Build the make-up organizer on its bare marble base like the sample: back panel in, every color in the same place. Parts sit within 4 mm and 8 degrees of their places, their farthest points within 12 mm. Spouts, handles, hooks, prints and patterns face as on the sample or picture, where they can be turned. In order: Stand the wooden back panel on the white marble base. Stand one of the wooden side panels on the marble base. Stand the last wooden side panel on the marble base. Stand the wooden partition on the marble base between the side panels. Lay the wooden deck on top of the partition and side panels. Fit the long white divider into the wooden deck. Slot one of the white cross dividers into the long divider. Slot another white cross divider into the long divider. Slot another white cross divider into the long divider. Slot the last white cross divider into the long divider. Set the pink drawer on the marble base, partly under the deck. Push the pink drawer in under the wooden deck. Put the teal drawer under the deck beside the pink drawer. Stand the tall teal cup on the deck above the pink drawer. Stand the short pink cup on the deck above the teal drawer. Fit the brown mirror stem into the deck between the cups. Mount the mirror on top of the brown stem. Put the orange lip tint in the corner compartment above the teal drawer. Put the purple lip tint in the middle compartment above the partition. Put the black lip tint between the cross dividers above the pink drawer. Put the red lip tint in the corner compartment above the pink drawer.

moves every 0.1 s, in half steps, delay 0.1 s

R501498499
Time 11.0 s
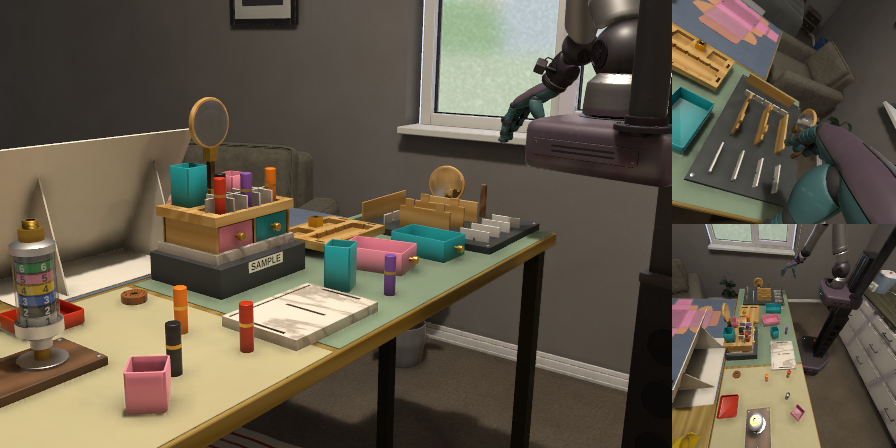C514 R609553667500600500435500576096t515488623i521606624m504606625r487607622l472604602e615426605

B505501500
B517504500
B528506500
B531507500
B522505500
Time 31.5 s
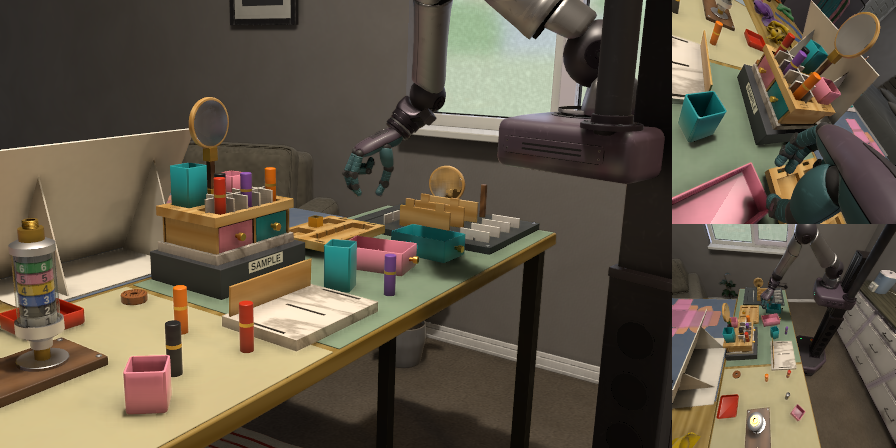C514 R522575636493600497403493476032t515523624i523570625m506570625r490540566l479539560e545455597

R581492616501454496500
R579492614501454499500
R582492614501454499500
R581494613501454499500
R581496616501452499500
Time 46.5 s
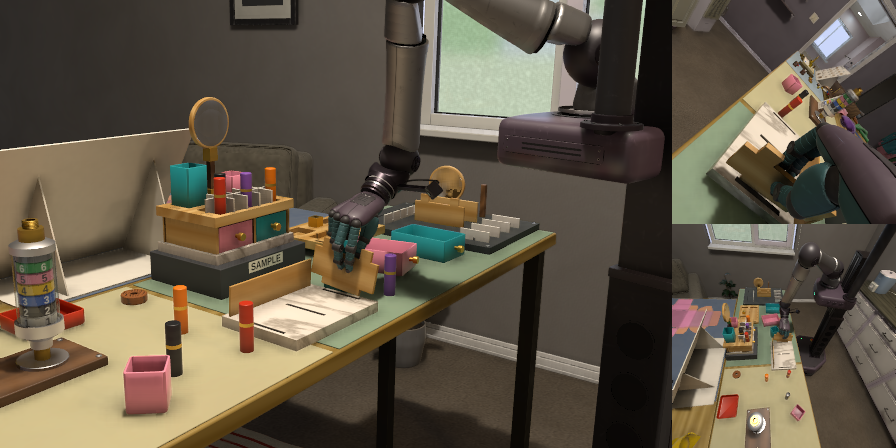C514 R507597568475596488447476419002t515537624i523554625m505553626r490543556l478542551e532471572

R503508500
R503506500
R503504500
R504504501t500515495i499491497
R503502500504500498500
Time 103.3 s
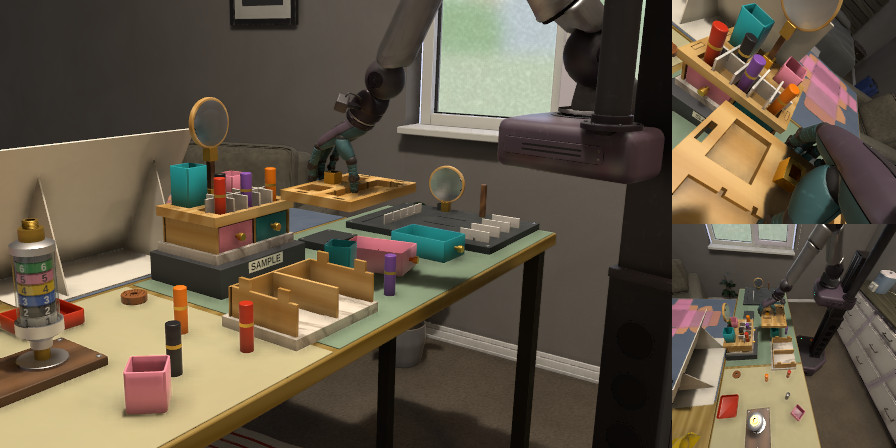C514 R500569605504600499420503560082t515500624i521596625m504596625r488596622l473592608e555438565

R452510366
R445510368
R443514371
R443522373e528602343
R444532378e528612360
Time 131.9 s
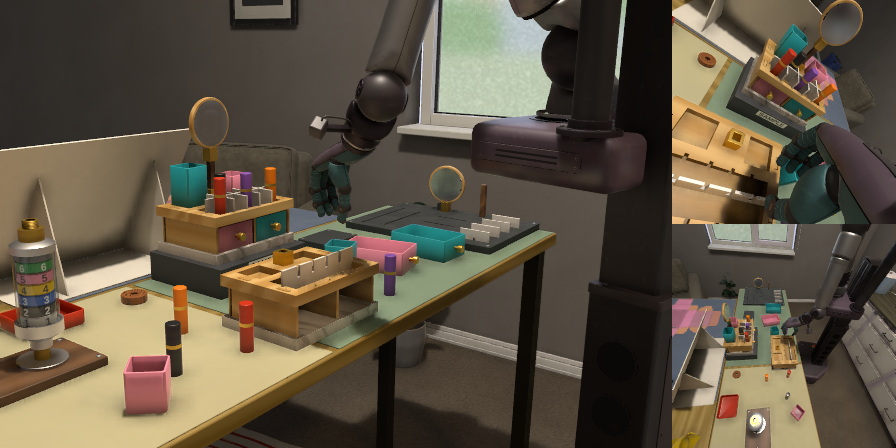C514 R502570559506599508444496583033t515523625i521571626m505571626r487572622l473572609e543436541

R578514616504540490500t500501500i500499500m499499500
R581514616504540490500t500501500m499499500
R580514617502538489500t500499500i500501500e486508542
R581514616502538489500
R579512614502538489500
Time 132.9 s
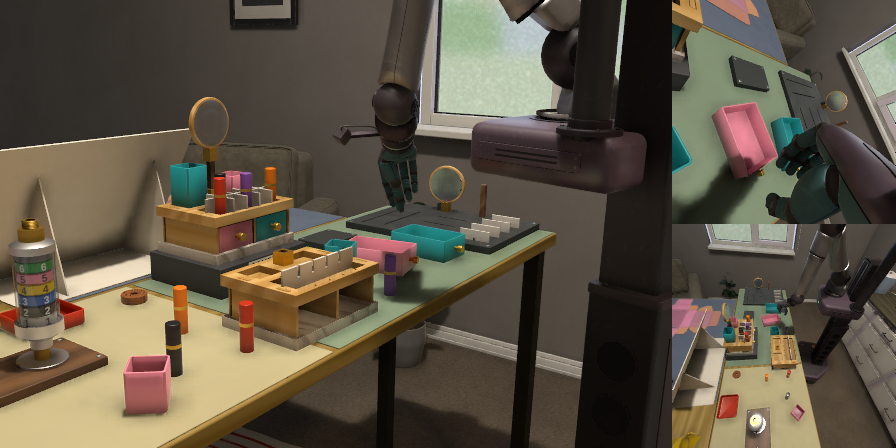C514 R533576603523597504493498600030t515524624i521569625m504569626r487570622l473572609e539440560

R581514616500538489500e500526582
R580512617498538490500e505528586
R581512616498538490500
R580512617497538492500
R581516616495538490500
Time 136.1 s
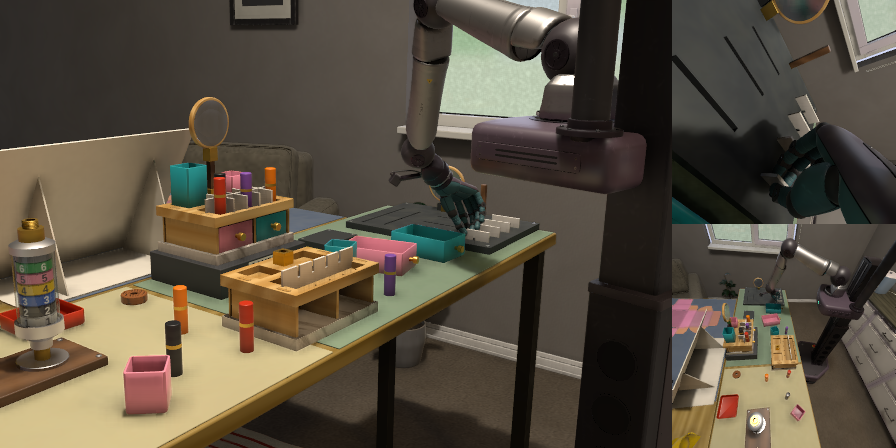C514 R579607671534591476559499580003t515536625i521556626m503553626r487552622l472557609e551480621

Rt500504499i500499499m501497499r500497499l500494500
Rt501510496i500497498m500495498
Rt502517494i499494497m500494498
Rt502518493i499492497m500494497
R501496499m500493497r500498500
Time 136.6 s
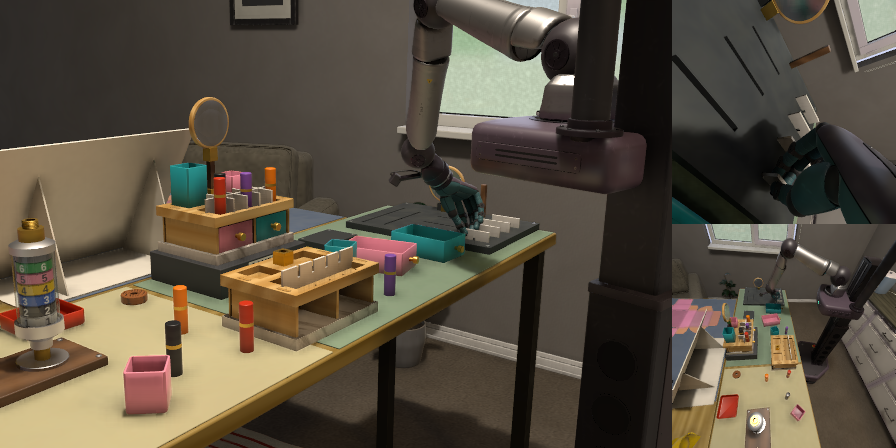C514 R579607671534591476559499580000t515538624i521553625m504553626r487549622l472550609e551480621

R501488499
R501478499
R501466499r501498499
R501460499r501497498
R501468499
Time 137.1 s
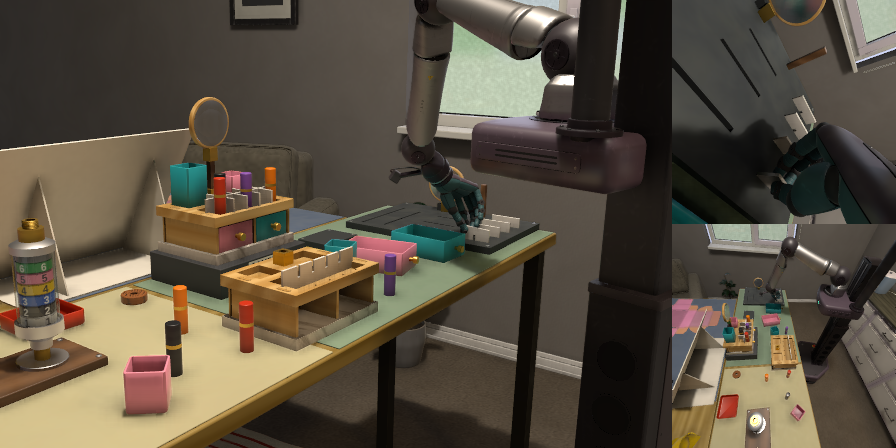C514 R579604671534591476559499581000t515539624i520553625m503553626r487548622l472550609e552476620

hold
hold
hold
hold
R495474493t501515495
R488450481e496456478
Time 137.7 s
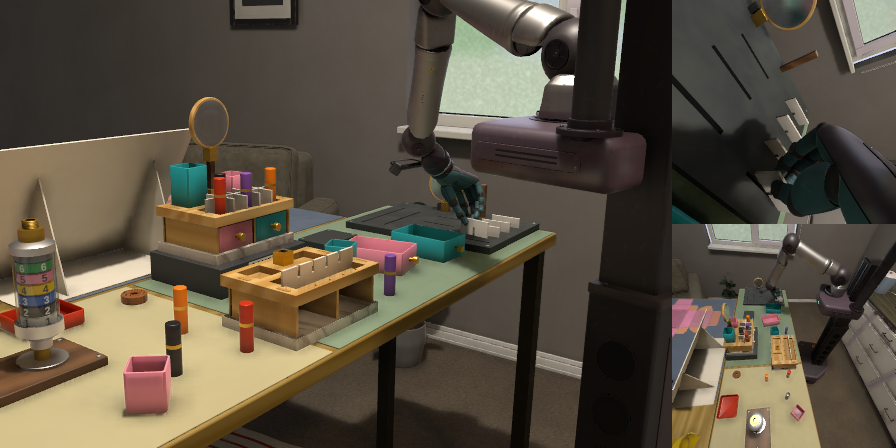C514 R579601671534591476559499580000t516539624i520554625m503552626r488546620l472550609e553473619

R468430455e487436458
R452428428e477430443
R433436405499498499500e470432432
R422446393499496499500e466440428
R418458386e465448426
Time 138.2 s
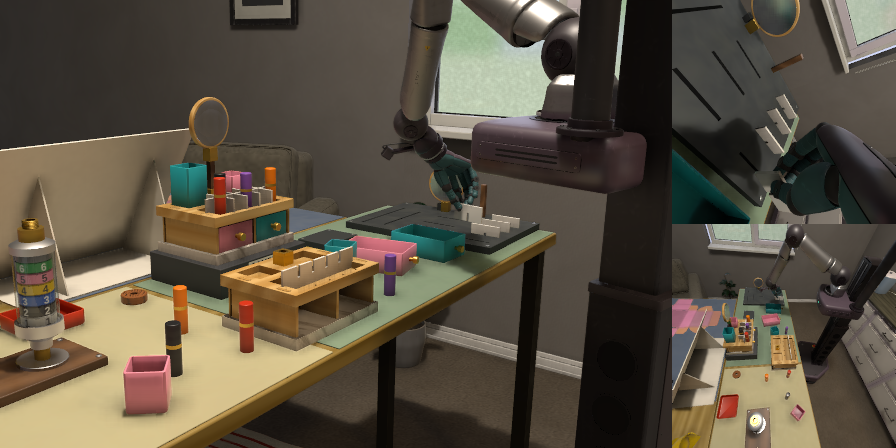C514 R571588660534591476559499581000t515539624i520554625m503552626r488546620l472550609e548460608

R418466383500496500500e466456428
R417472380e468464429
R417474380500496500500e469470430
R416476379e472474433
R415476380499496499500e473478435
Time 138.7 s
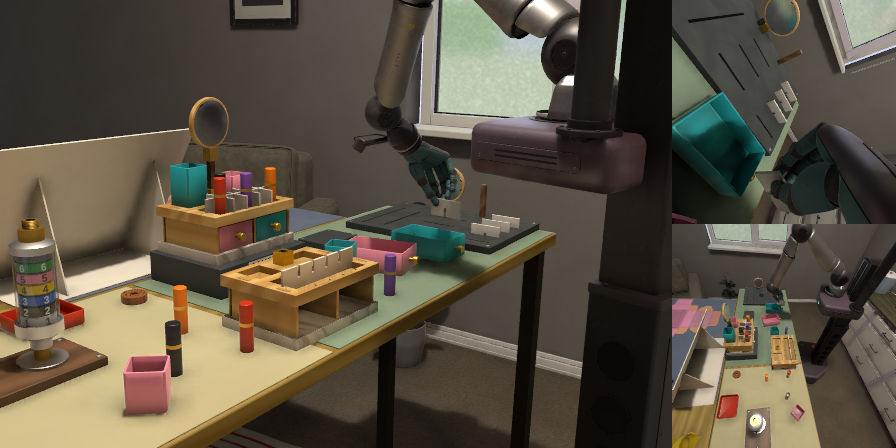C514 R553581636535591477557499582000t515539624i520554625m503552626r488546620l472550609e541452593

R415478380499496499500t500515494m501493496e475482436
R416478382e475486439
R417478380500496500500
R416476382
R415478380499496501500
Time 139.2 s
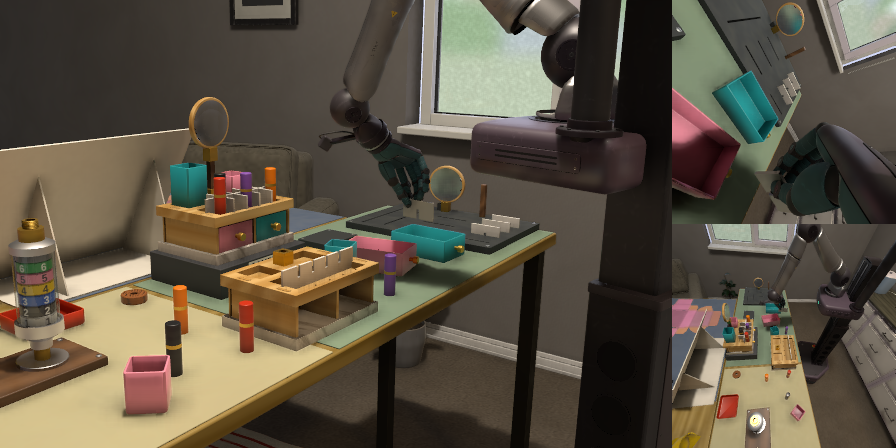C514 R537577614536591478555498584000t515539624i520554625m503552626r488546620l472550609e537449582

R416478382e478500444
R417478380499496499500
R417478380499496499500
R416478379499496499500
R416476382500496500500e474518443
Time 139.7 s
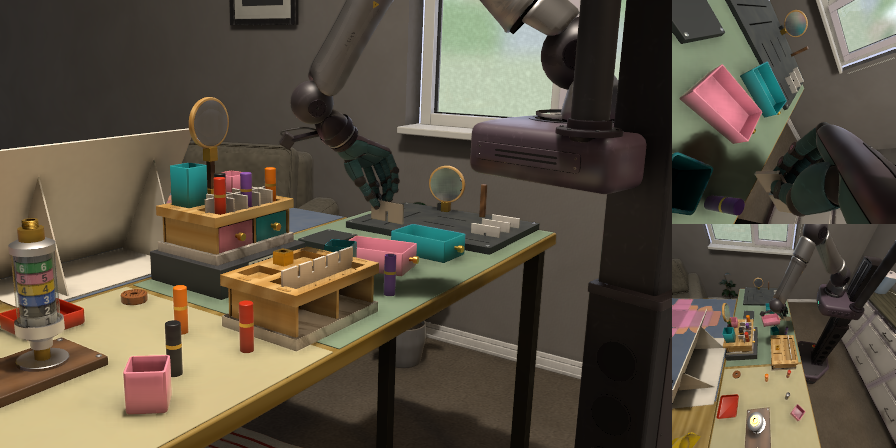C514 R519573589537590479552498585000t515539624i520554625m503552626r488546620l472550609e532449571

R416476382500496500500e471524454
R417478380500496500500e470532464
R416480379499496501500e466540469
R416484379499496501500e462552473
R416490379e459560465
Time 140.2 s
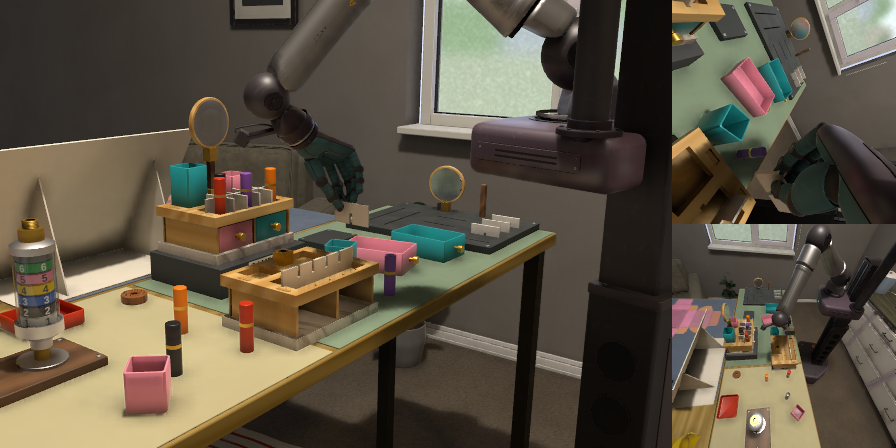C514 R499568562538590481549498587000t515539624i520554625m503552626r488546620l472550609e525456561

R419500381500496500500e456572451
R424518391t499515495e457580441
R434536404e459588438
R455550431
R476554458
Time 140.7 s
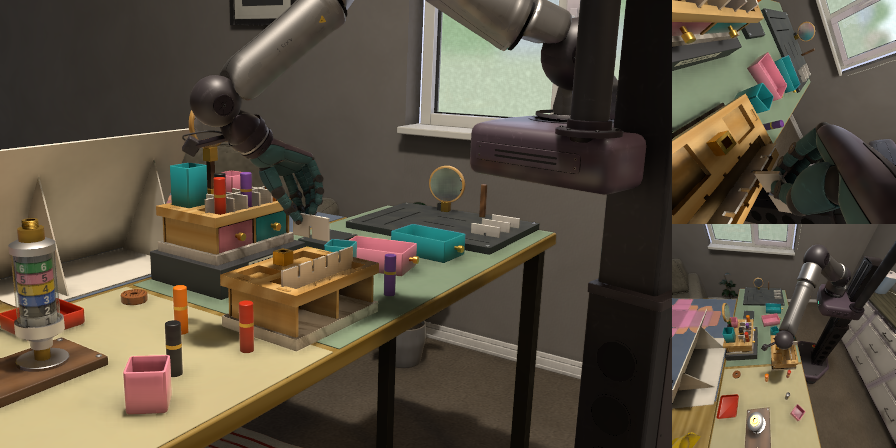C514 R483571540539590482548497588000t515539624i520554625m503552626r488546620l472550609e517472550

R491540483
hold
hold
hold
R503500500
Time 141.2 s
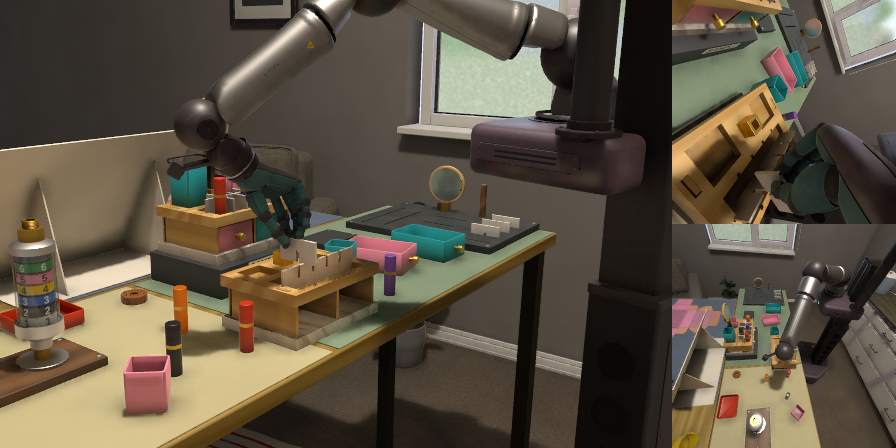C514 R481577536539590481548498588000t515539624i520554625m503552626r488546620l472550609e515477548

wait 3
R503502500499500501500
R503504500499500504500
R503508500
R503510500
R503510500
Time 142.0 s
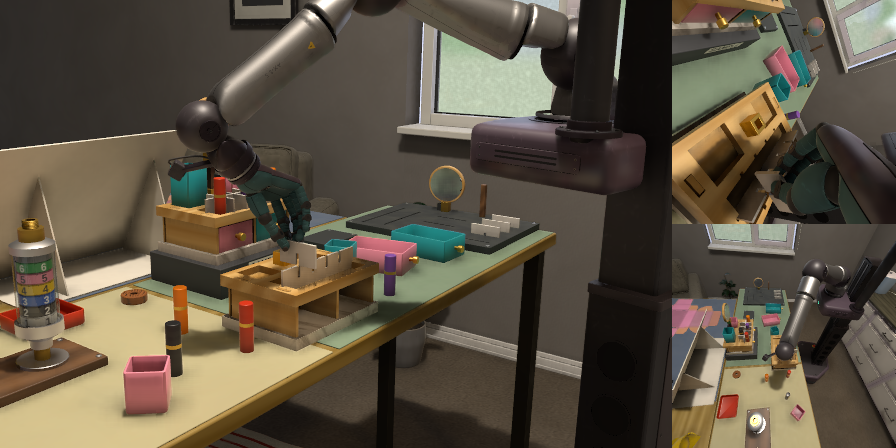C514 R480579536537591481548499588000t515539624i520554625m503552626r488546620l472550609e515477549

R503512500
R503512500
R503512500
R503512500
R503512500
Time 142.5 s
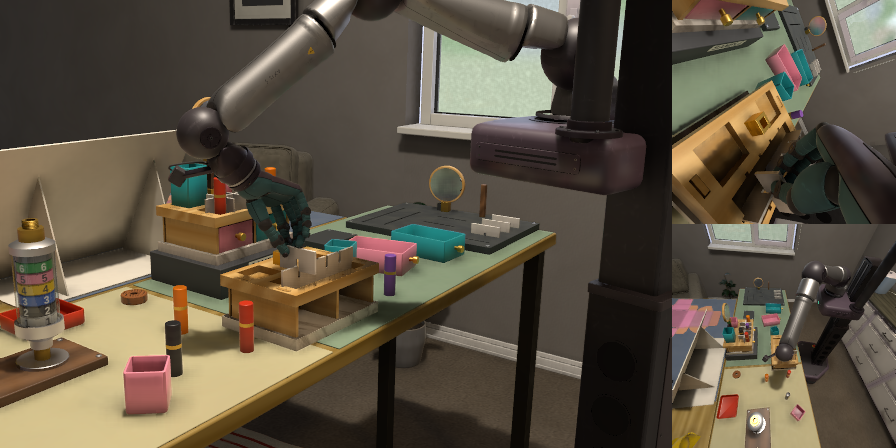C514 R480581536537591481548499588000t515539624i520554625m503552626r488546620l472550609e514479549

R504512498
R504512498
hold
R504506501
R504502501
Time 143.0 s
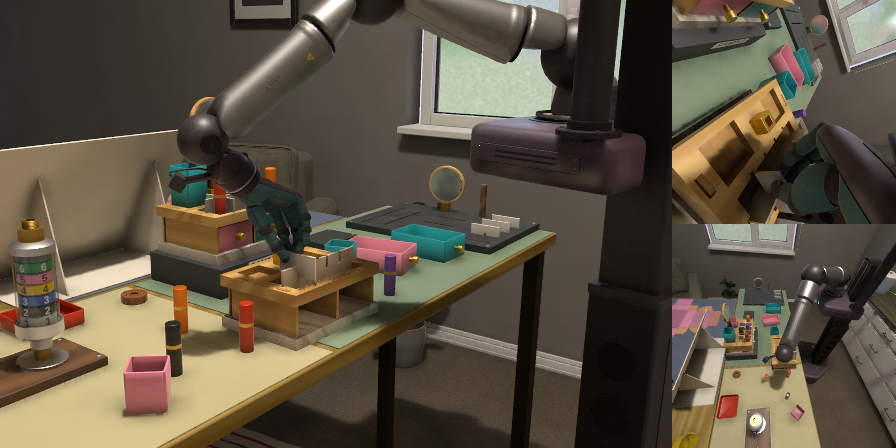C514 R480583536537591481548499588000t515539624i520554625m503552626r488546620l472550609e514480548

hold
hold
hold
R504498498501498501500
R504500498504498501500
hold
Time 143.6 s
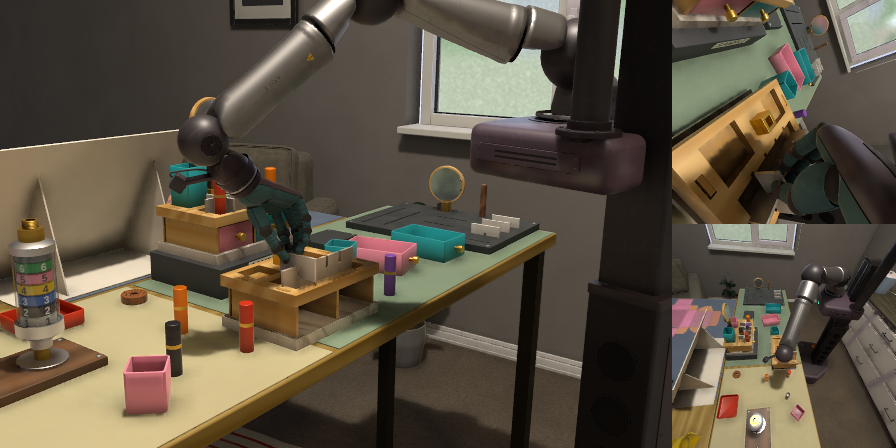C514 R481584536537591482547499588000t515539624i520554625m503552626r488546620l472550609e514480548

R503504500503498500500
R503506500
R503508500
R503506500
R503506500
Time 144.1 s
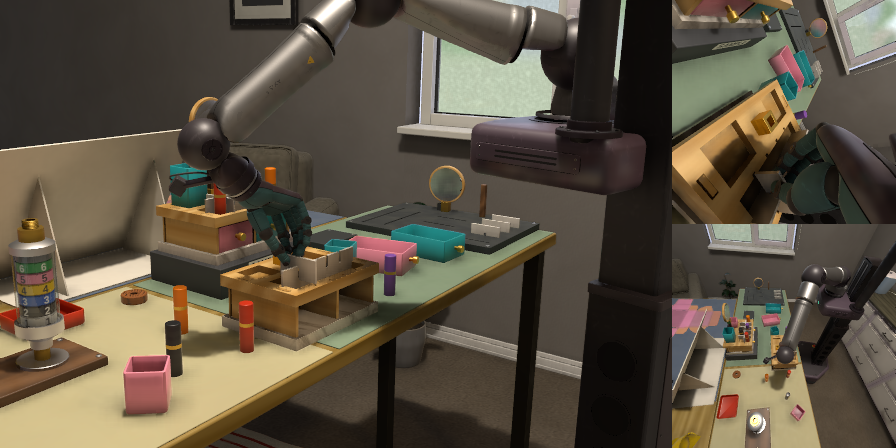C514 R481585536537591483546498589000t515539624i520554625m503552626r488546620l472550609e514482547

R503506500t498514494m501494497
R503508500
R503510500
R503510500
R504512498
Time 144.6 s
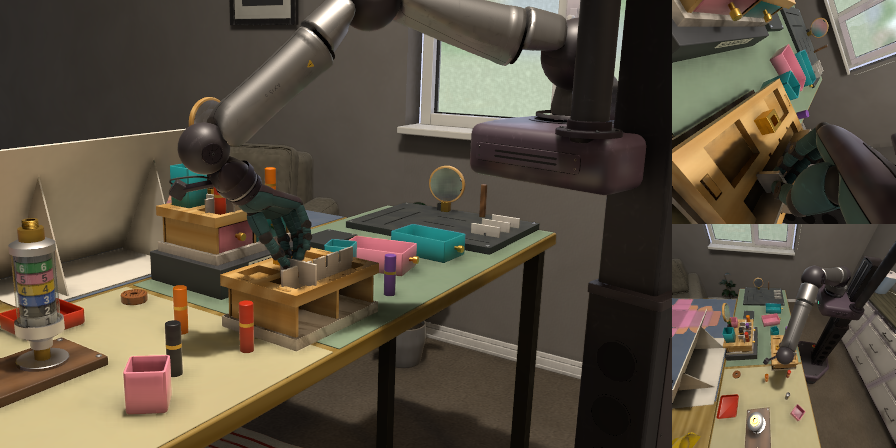C514 R481587536537591483546498589000t515539624i520554625m503552626r488546620l472550609e513483547

R504512498
R504512498
R503512500
hold
R503508500
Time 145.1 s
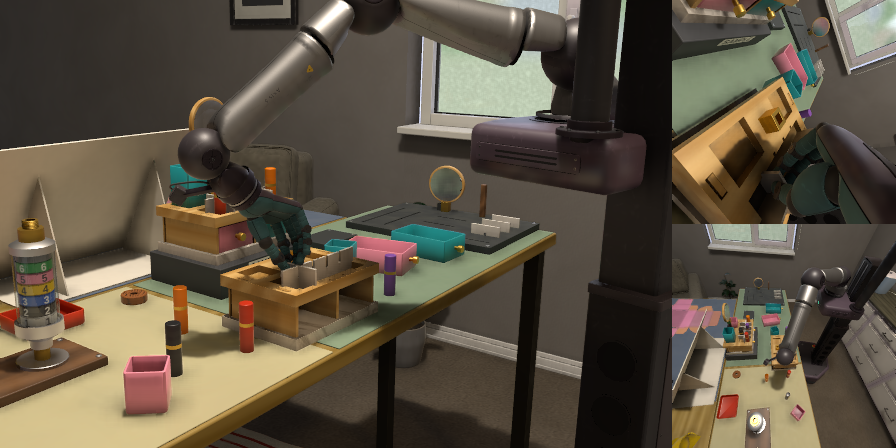C514 R481588536537591483546498589000t515539624i520554625m503552625r488545620l472550609e513484547

R503498500
hold
hold
hold
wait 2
R504498501499500499500t499509497i500494498m501496498
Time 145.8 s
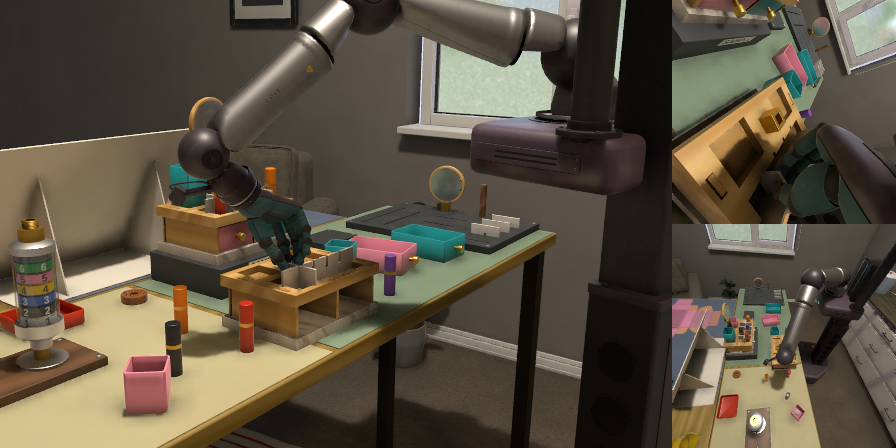C514 R481588536537591483546498589000t515539624i520554625m503552625r488546620l472550609e513484547

R503498503497500497500t500502500i500499500m500499500
R502498504494500492500t500498500i500502500m500502500r500502500l500502500
R502498504492500485500t500497500i500504500m500504500r500504500l500504500
R500498503491500483500t500495499i500505499m500508499r500507500l500508500
R500496503491502483500t500495500i500504500r500512501l500509500
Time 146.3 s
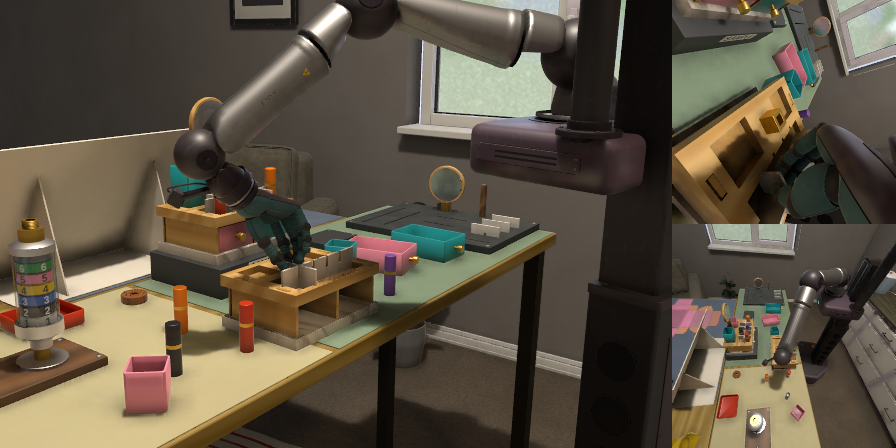C514 R481588537542588480546498589005t515536624i521557625m504555626r488548620l472553609e513486548

R497492503494502489500t500498500r500509501
R497490503r500508501l500506500
R499490501
hold
hold
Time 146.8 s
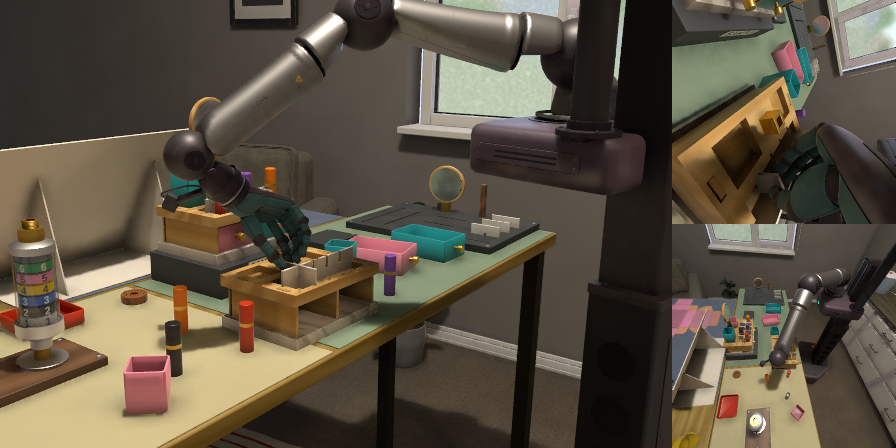C514 R480587537548585477547498588013t515533624i521560625m503560625r488561621l472563609e512490549

hold
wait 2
R503490500t500492500i500509500m501509500r500509500l501508500
R504478501
R506462505t500493500
R513450515m500502500
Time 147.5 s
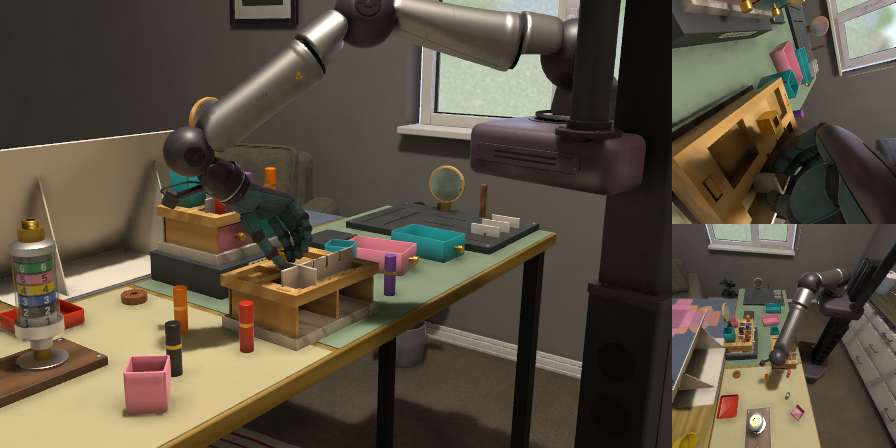C514 R480584537547585477547498588028t515526624i521569625m504569625r488569621l473570609e512488550

R531444537
R549446562e524416544
R569456588501502501500
R579470603
R586484610501504501500
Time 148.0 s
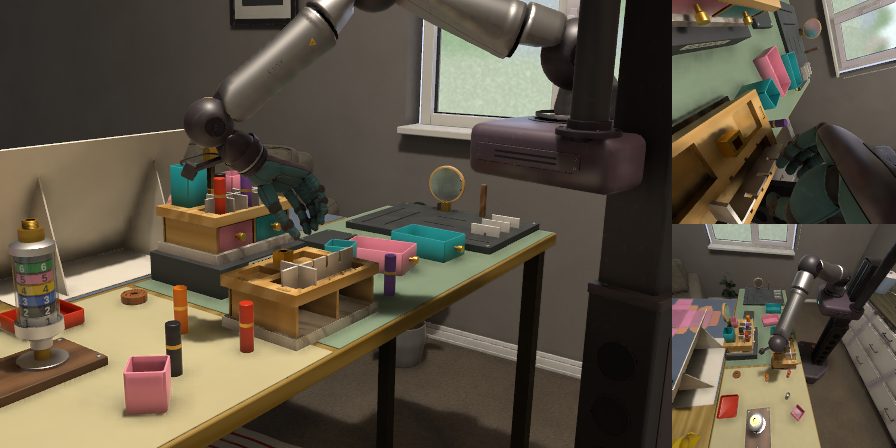C514 R489574550547585477547498588029t515525624i521569625m504569625r488570621l473571609e517471560

R588494614500504503500
R588500614e541444562
R588504614500504503500
R589506613503504503500
R591508614503504503500
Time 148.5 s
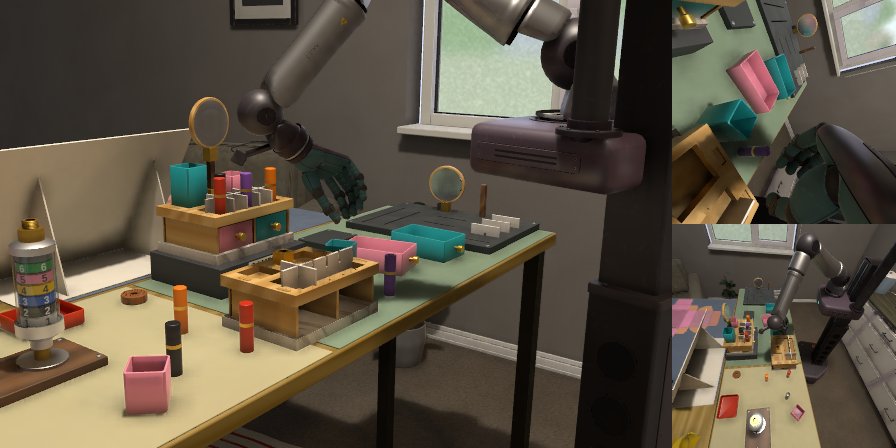C514 R505574571545586476550499587029t515525624i521569625m504569625r488570621l473571609e524461571

R589508615503504503500
R588508614e540472551
R588508614501504501500e540476548
R588508614500504503500e540480548
R588508614502504504500
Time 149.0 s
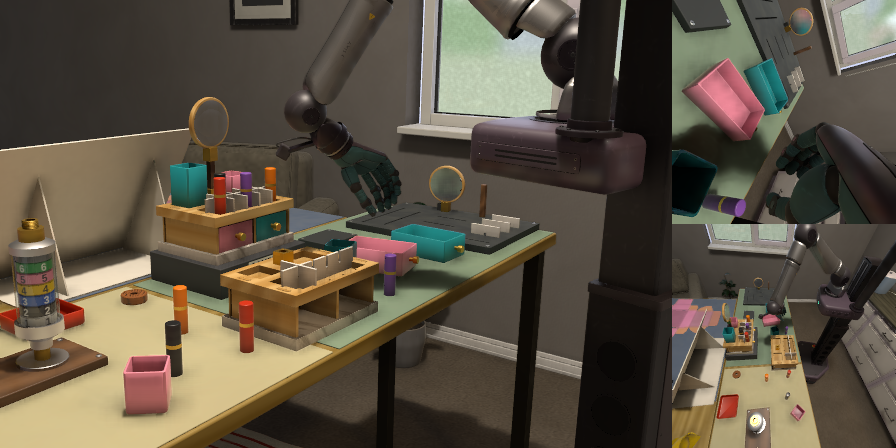C514 R524577597542587475552499585029t515525624i521569625m504569625r488570621l473571609e534454585

R588508614502504504500
R589510613503504503500
R589510613503504503500
R588508614503504503500e539498547
R588508614e539500547
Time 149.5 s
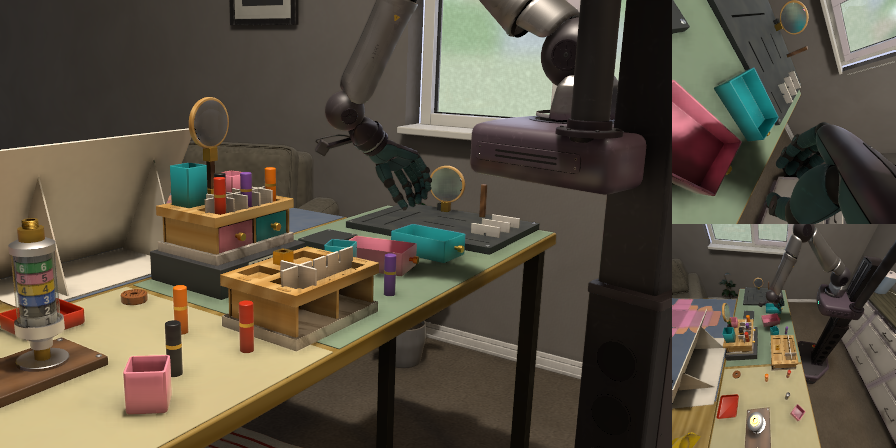C514 R542579621539588475555499584029t515525624i521569625m504569625r488570621l473571609e543452595

R588508614503504503500e540504548
R589510613e540508551
R588510614502504504500e543510551
R588510614502504504500
R589510615
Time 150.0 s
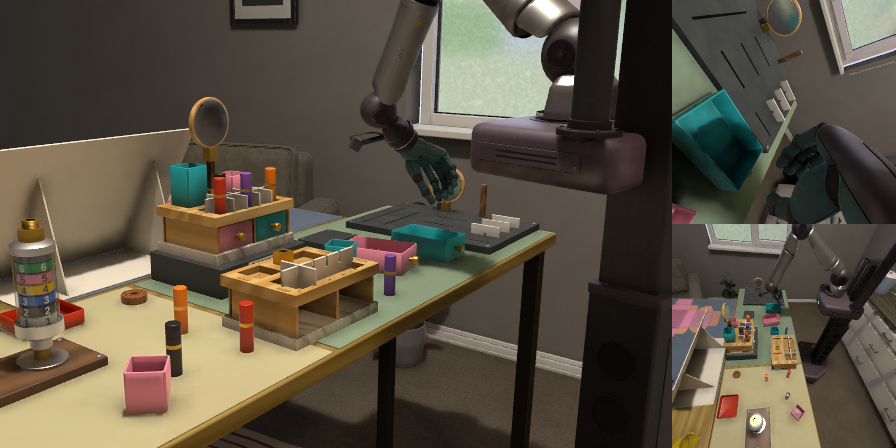C514 R559581644537589474557500582029t515525624i521569625m504569625r488570621l473571609e552453606

R589510613503504503500
R588514614503504503500
R587518613503504503500e543536554
R588526611503504503500e542546555
R583536607
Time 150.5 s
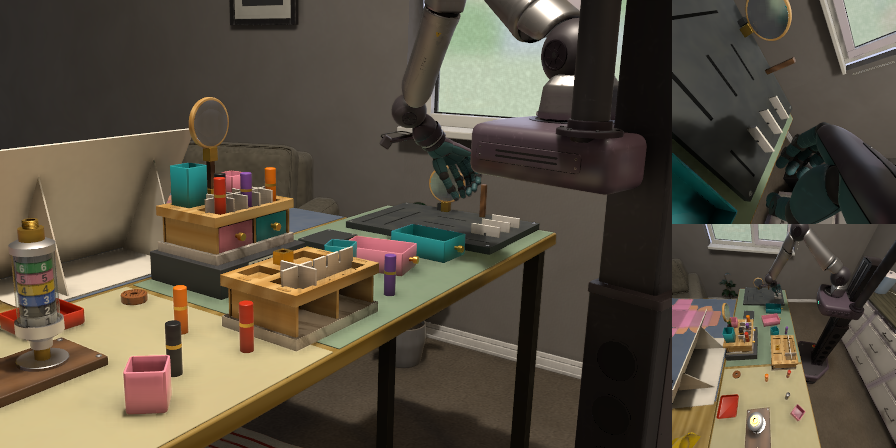C514 R575584665535590474559500581029t515525624i521569625m504569625r488570621l473571609e560458615

R575550596
R563562580
R542566552501500501500
R524562527
R510542510
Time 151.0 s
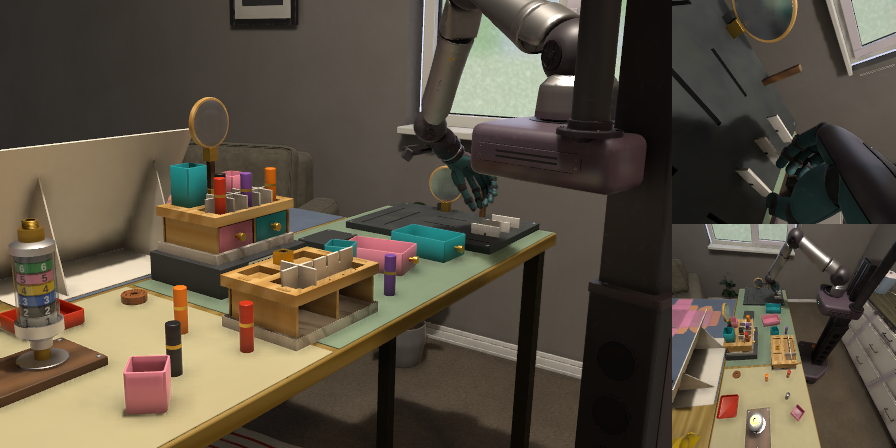C514 R588595683534591474560501580029t515525624i521569625m504569625r488570621l473571609e568471626

hold
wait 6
R500500497
hold
hold
R500518497t500505500i500495500m500496500r500496500l500495500
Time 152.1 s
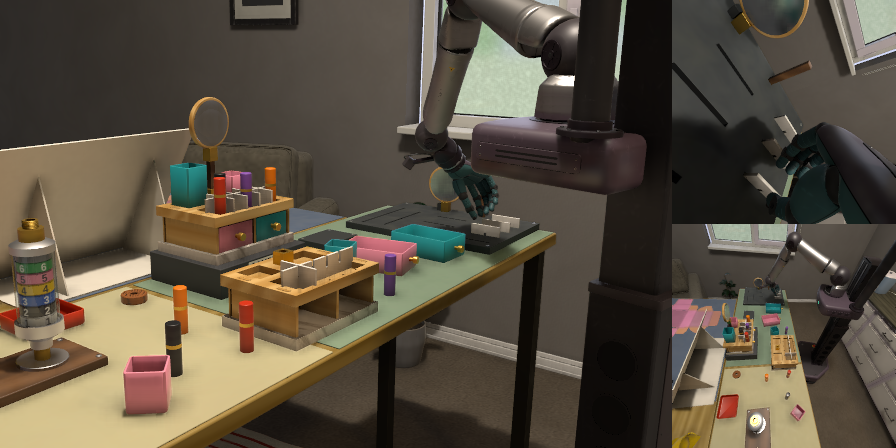C514 R588599683534591475560500580029t515525624i521569625m504569625r488570621l473571609e568475628

R498534496
R498544496t500505500i500495500m500495500r500496500l500495500
R498540496t500504500i500495500m500495500r500496500l500495500e486538506
R500526497t500503500i500495500m500495500r500496500l500495500
Rt500503500i500495500m500495500r500496500l500495500
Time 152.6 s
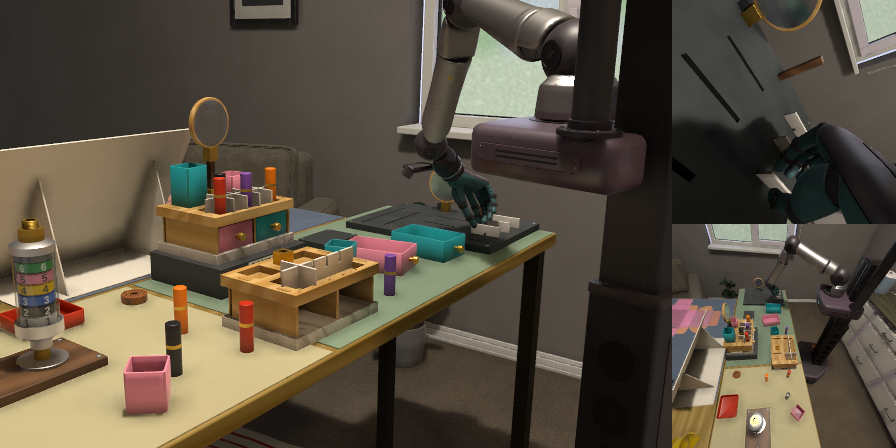C514 R588606683534591475560500580017t515531624i521562626m504563625r488564621l473564609e566482629

Rt500504500i500494500m500495500r500496500l500494500
Rt500504500i500494500m500495500r500496500l500494500
Rt500504500i500494500m500495500r500496500l500494500
Rt500504500i500495500m500495500r500496500l500495500
Rt500504500i500499499m500495500r500496500
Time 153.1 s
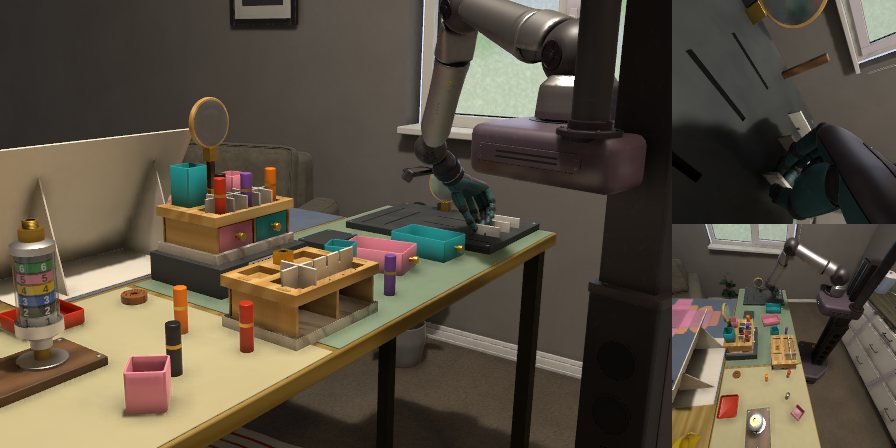C514 R588607683534591475560500580004t515536624i521555626m504555625r488558621l472555610e566482629

Rt500504500m500500499r500496500
Rt500503499i500495498m500498499r500491500l500496500
Rt501509497i500490498m500497498
Rt501514494i499487496m500494497
Rt501516493i499487495m500494497
